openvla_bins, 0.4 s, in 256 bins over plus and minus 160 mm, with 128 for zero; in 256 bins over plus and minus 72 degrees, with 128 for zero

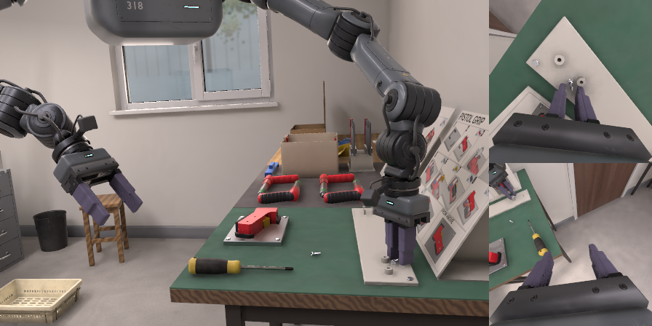R -221 81 735, 66 72 -22, -49 18 -86, 68. L 298 176 801, 6 98 18, -41 -14 90, 20. Base. Camera 350, -6 -98 -17

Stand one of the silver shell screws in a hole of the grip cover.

128 128 128 128 128 128 185 128 128 128 128 128 128 0 128 128 128
